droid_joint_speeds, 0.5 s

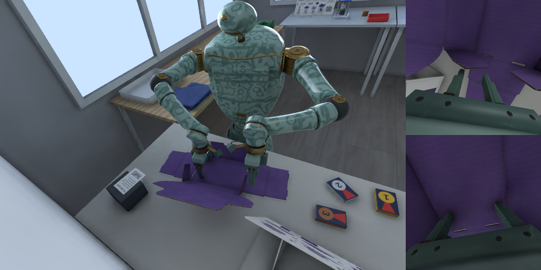R joints 111 12 -119 79 124 -76 -7, 558 -61 795, 0 0 -100, 100 3 0, 90. L joints 91 33 -81 93 100 -104 3, 599 159 851, 25 1 -97, -97 -2 -25, 39. Torso joints 220. Base. Camera 1076 257 1508, -66 -38 -65, -37 91 -15

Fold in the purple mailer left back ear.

[0.00, 0.00, 0.00, 0.00, 0.00, 0.00, 0.00, 0.18, 0.19, -0.21, -0.04, -0.56, 0.74, -0.38, -0.14, 0.00, 0.000, 0.000, 0.000, 0.000]
